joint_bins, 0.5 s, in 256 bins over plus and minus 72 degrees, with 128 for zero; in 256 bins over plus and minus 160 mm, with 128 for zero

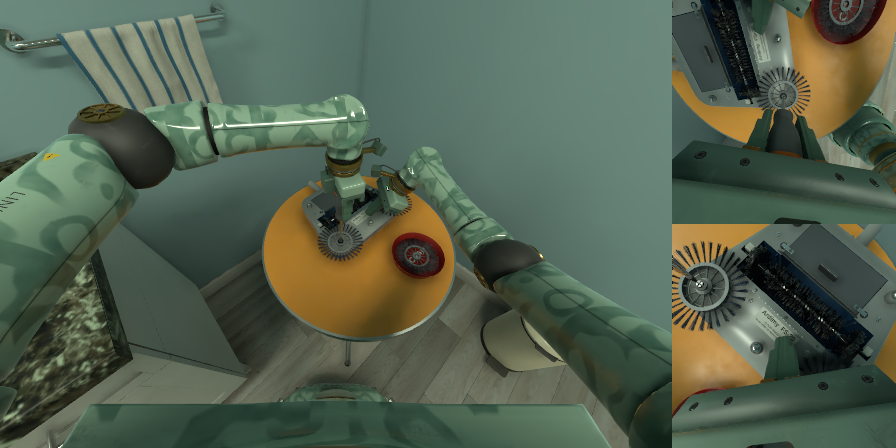R joints 58 10 -31 51 88 -99 -53, 611 -106 811, 3 51 -86, 99 12 11, 0. L joints 98 6 -96 77 122 -99 30, 506 -17 939, 0 -2 -100, -95 -32 0, 32. Torso joints 306. Base. Head 0 52. Camera 152 0 1334, 62 0 -79, 0 -100 0

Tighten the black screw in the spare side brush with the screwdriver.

128 128 128 128 128 128 128 0 140 126 110 129 135 145 230 0 128 128 128 128 128 128
